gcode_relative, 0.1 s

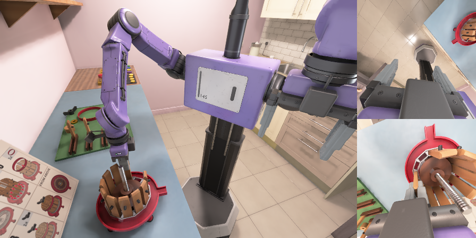R 502 -162 1000, 0 0 -100, 66 75 0, 10. L 388 260 1267, 0 0 -100, 0 -100 0, 94. Base. Camera 710 216 1468, -68 -48 -56, -59 81 2

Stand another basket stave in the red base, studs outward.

T1 G91 G1 X0.0 Y0.0 Z0.0 A0.0 B0.0 C0.0 S25.5
